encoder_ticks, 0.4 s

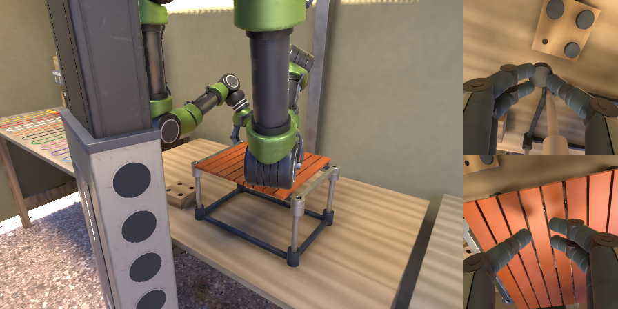R joints -37 7 118 36 -102 133, 372 74 247, -1 0 -100, 17 -99 0, 19, tips 0 -19 145, 12 18 146, -12 18 147. L joints 19 -8 116 40 -98 107, 414 262 139, 1 1 -100, 45 -89 0, 11, tips 0 14 144, 12 -15 146, -12 -14 146. Torso joints 686. Base. Camera -251 -594 557, 53 76 -38, 81 -58 -1
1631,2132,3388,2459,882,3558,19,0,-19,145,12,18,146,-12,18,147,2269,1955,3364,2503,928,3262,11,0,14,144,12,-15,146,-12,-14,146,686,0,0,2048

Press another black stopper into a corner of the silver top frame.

1622,2275,3076,2400,1096,3568,19,0,-19,145,12,18,146,-12,18,146,2264,1934,3545,2529,822,3382,0,0,3,139,12,-5,142,-12,-4,142,686,0,0,2048
